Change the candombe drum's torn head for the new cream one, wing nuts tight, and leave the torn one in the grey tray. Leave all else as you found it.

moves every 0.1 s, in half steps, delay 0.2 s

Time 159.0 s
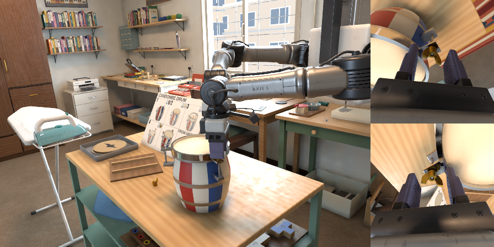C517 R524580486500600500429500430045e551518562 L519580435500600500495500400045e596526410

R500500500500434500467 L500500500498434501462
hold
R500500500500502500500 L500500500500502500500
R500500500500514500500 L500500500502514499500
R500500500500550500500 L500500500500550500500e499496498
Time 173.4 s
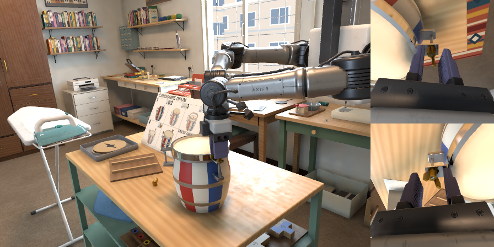C517 R524580486500600499457500410032e550519562 L519581435501600500528500404022e596527410

R498500501500502500500 L499500498498502501500
R498500501500512500500 L499500498500512500500
R498500501502546499500 L499500498500544500500
R498500501502584499500 L499500498500580500500
R498500501500602500500e502486499 L499500498500598500500
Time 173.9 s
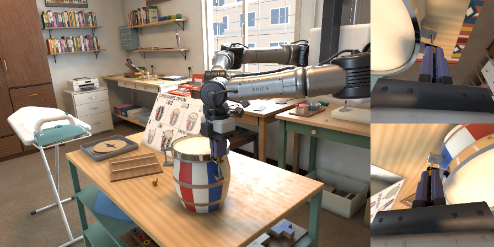C517 R524580486500600499481499402003e550520562 L519581435501600501552500414003e596526410

R498500501500608500500 L499500498500604500500
R500500500500610500500 L500500500500606500500e500498500
R500500500500610500500 L500500500502604499500
R500500500500610500500 L500500500502606499500
R500500500500608500500 L500500500502606501500
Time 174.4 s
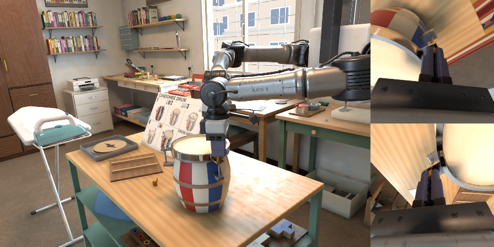C517 R524581486500600500410500457003e551517561 L519581435501600500466500406003e596527410

R500500500500608500500 L500500500502606501500e501496498
R500500500502610499500e504486493 L500500500502606501500
R500500500502610499500 L500500500502604501500
R500500500502610499500 L500500500502606499500
R501500502500610500500e504482493 L500500500504608499500
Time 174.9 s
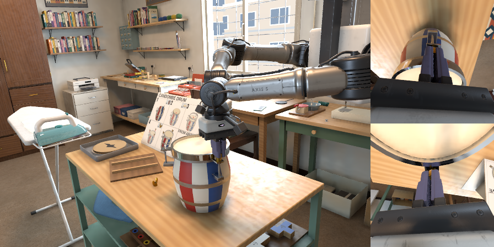C517 R524581486500600500424500564003e552514560 L519581435501600499401501489003e596527410

R501500502499604498500 L502500499504600499500
R499500502501566498500 L502500501502562499500
R497500503502526499500 L502500501502524499500
L502500501501508498500
hold
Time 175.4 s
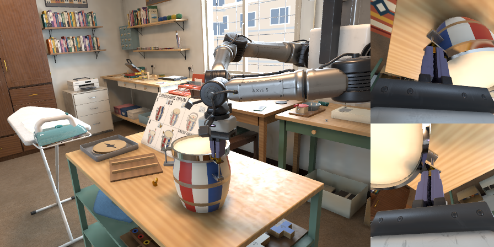C517 R525581486500600500491500600003e552510559 L518581435500600500420500560003e596528410

hold
R500500500500500500500 L500500500500500500500
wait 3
R501500502500500500525 L501500502500500500525
hold
hold
R500500500
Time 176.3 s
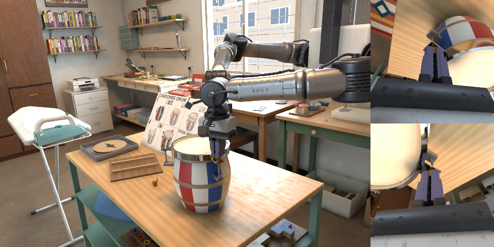C517 R525581486500600500491500600003e552510559 L518581435500600500420500560003e596528410

hold
hold
R500500500
hold
R500498500
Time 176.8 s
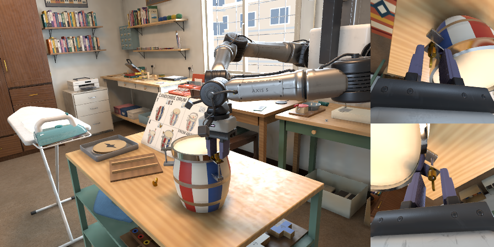C517 R525581486500600500492500600028e552511559 L518581435500600500420500560028e596528410

R498482501500504500500 L502488499501504498500
R495464506 L502472501
R488458522 L498462509500504500500
R481462543499498498500 L496462520
R473470571499496498500 L494476542500504500500
R464478598500494500500 L490490564500508500500
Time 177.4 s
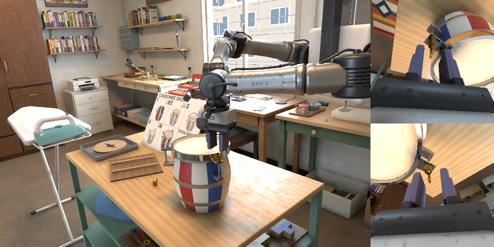C517 R523573489500600500493500600028e552507562 L518575436501600500422500563028e596526410

R458484613502494499500 L487498581500510500500
R455484616502494499500 L484500592502512499500
R456486613500494500500 L482500595502512499500
R456488613500494500500e507492588 L483502597500512500500e464492561
R457490615500494500500e509494581 L485504598500512500500e465490565
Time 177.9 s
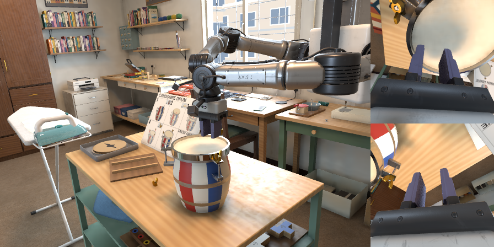C517 R511567520500600500487500599028e550502590 L514572459501600501428500570028e587525422

R455490616500494500500 L485504596500512500500
R455494616500494500500 L483506597500512500500
R457498615502494499500 L483506597500512500500
R457500615502494499500 L484506594500512500500
R456502613500494500500 L484508588500512500500
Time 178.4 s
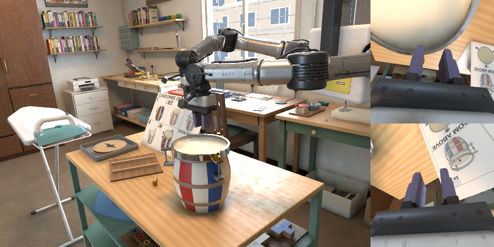C517 R500565549500600499482501598028e553503607 L510574484501600500436501577028e580525437

R462502603500496500500 L487508577500510500500e483502568
R468500589500496500500 L491506561501508502500e487498556
R475500564501496502500 L492504542501506502500e494500542
R483500541 L494504529
R491500519 L498502515500502500500
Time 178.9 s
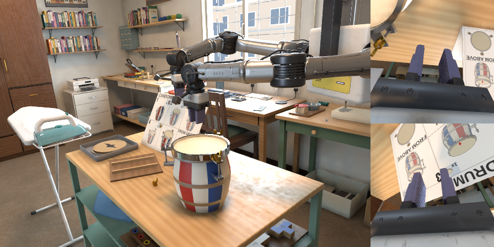C517 R489565578500600499477501597028e557507622 L507575505501600500444500583028e574526459

R496500507 L499500504
hold
hold
hold
B501498504
B504493513
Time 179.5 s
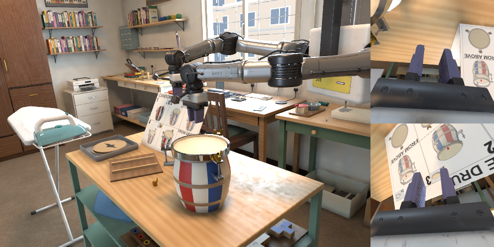C517 R488565581500600500477500597028e557507623 L506576508501600500445500584028e574526462

B506487524
B508480534
B511474544
B513468553
B513463560
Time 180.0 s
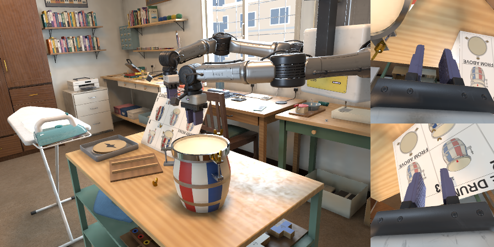C517 R480565572500600500468500595028e548507620 L505576500501600500438500579028e575526460

B513458566
B512454571
B509451575
B507449577
B504448578
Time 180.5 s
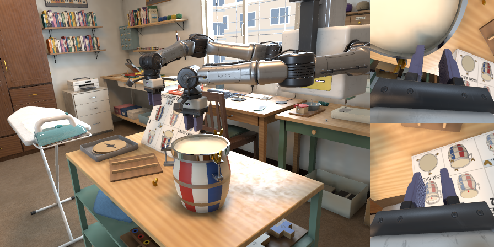C517 R461565542500600500443500583028e510507606 L504576480500600501419500558028e583526461

B501448577
B498450575
B495453571
B493457565
B492463559
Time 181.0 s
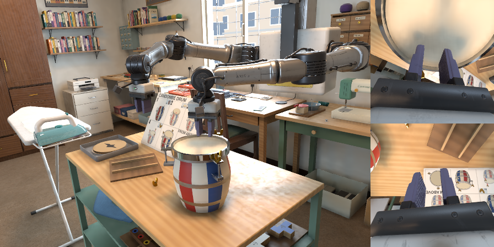C517 R455565514500600500424500565028e488507591 L513576466500600501406500535028e594527467

B492469551
B492475542
R502500499 B493481532
B495487523
B497493512
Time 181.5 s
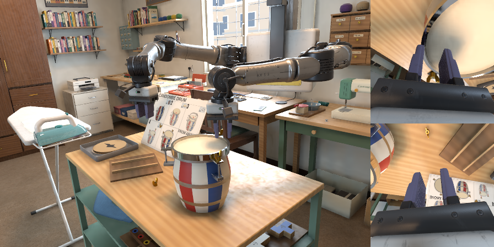C517 R461565495500600500412500547028e475507575 L527576460500600501401500515028e607526480

hold
hold
hold
hold
hold
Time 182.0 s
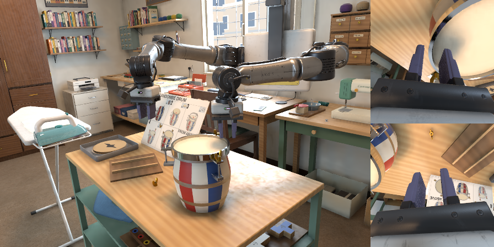C517 R462565494500600500411500546028e474507574 L529576460500600501401500513028e608526481

R500522500
R500550500 L502500499
R502582499
R501604498
R501616498 L502500501
R502618499 L502500501500498500500
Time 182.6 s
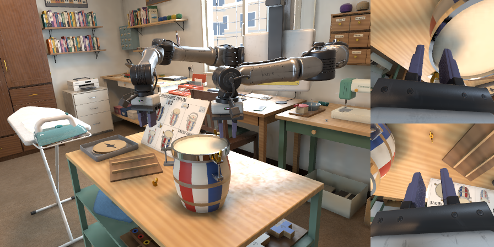C517 R462575493500600500411500546028e474512572 L529576460500600501401500513028e608526481

R502618499500498500500
R501614498e515556475
R501600498 L502500499
R501582498
R502560499
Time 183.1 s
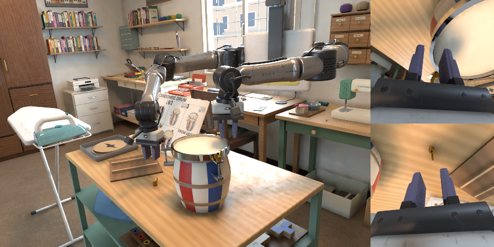C517 R462611493501600501411500545028e477532565 L530576460500600501401500512028e609527480

R500538500
R498518501
hold
R500500500
hold
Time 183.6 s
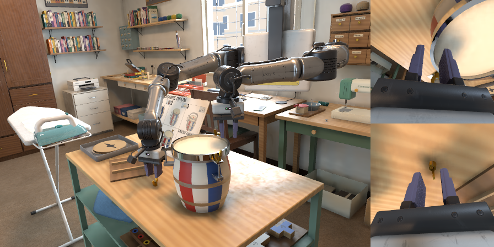C517 R462623493500600500411500545028e479538563 L530576460500600501401500512028e609527480

R500502500 L500502500
R500516500 L499518498
R501530502500498500472 L499532498500502500472
R502532501 L502534499
R502526501 L500528500500502500500
R502514499 L499516498
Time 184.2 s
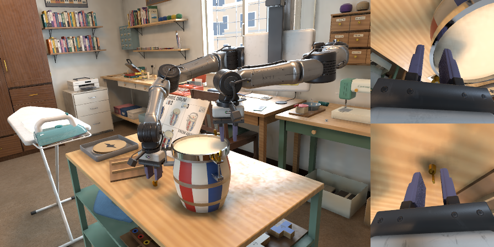C517 R462626493500600500410500544028e480540562 L530579459500600501401500512028e608529481

hold
hold
hold
R500502500
hold
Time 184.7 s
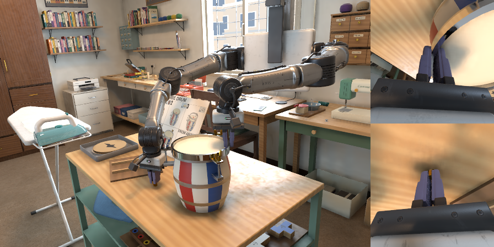C517 R463630493500600500410500544003e481543562 L530583459500600501401500513008e608531481

hold
R500474500500496500500
R500444500500486500500
R499412498500462500500
R500394500500438500500
R502380499500424500500
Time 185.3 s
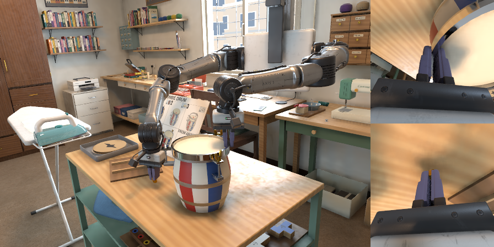C517 R462622493500600500407500536003e478536564 L530583459500600501401500513008e608531481

R502376499500418500500
R500376500500416500500e489436520
R502374499501414498500e495438518
R503378495502414499500e500448513
R507386489500414500500e504452501
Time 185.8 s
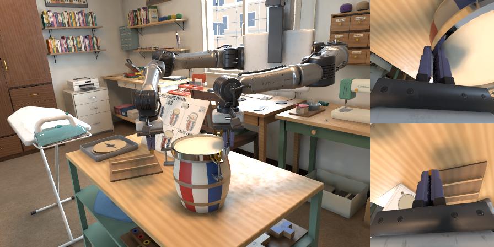C517 R462592493499600499404499471003e474521571 L530583459500600501401500513008e608531481

R514402477500416500500
R522418462502416499500
R534444440502416499500
R544468422500416500500
R546502417500414500500
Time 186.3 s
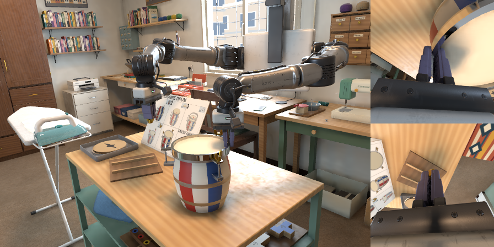C517 R465563488500600500456500410003e476510569 L530583459500600501401500513008e608531481

R544528422498416501500
R534550444498424501500
R519558465498434501500
R508552483500452500500
R503538495500470500500
